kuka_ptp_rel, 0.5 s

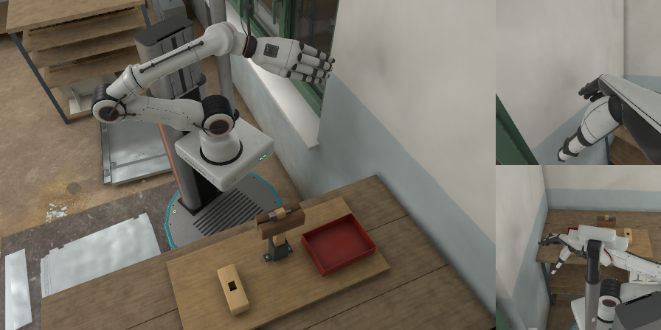R joints -57 -75 147 -33 46 62, 244 268 372, 14 77 -62, 97 4 26, 136, tips 21 -15 175, 30 148 177, 6 149 178, -18 150 173, -40 147 146. Torso joints 401. Camera 812 -535 1031, -47 42 -78, 71 70 -4

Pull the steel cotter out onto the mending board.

PTP_REL {A1 -0.20, A2 0.36, A3 -0.46, A4 -0.27, A5 0.20, A6 0.15}
SET_torso({t1 -48.4})
